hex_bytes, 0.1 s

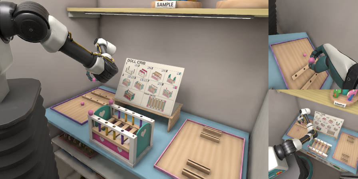R -253 387 1047, 1 100 0, -100 1 3, 18, tips 15 30 124, 23 63 125, 6 62 125, -10 42 56, -22 42 51. Base. Camera 601, 1 40 92, 100 -3 0

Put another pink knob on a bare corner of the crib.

800800800800800800F6F8008008008008008008008008008008008008008008007E77FF7BE
